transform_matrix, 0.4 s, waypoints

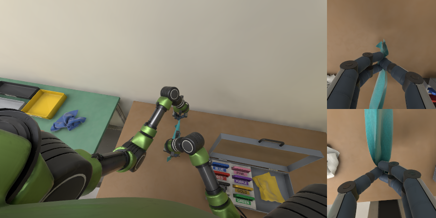R 291 0 1020, 0 0 -100, -3 -100 0, 0, tips 0 -7 145, 12 3 147, -12 1 146. L 522 -8 1021, 1 0 -100, -3 -100 0, 0, tips 0 5 146, 12 -5 146, -12 -4 147. Base. Camera 101 13 1775, 52 10 -85, 19 -98 0
right matrix: 1.000 -0.028 -0.003 0.291 -0.028 -1.000 0.001 0.000 -0.003 -0.001 -1.000 1.020; gripper: 0.000; thumb: 0.000 -0.007 0.145; index: 0.012 0.003 0.147; middle: -0.012 0.001 0.146
left matrix: 1.000 -0.026 0.006 0.522 -0.026 -1.000 0.001 -0.008 0.006 -0.001 -1.000 1.021; gripper: 0.000; thumb: 0.000 0.005 0.146; index: 0.012 -0.005 0.146; middle: -0.012 -0.004 0.147
base: 0.000 0.000 0.000

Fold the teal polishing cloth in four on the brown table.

right matrix: 1.000 -0.028 -0.003 0.291 -0.028 -1.000 0.000 0.000 -0.003 0.000 -1.000 1.021; thumb: 0.000 0.021 0.127; index: 0.012 -0.019 0.134; middle: -0.012 -0.021 0.133
left matrix: 1.000 -0.026 0.006 0.522 -0.026 -1.000 0.001 -0.007 0.006 -0.001 -1.000 1.021; thumb: 0.000 -0.025 0.126; index: 0.012 0.017 0.134; middle: -0.012 0.019 0.133
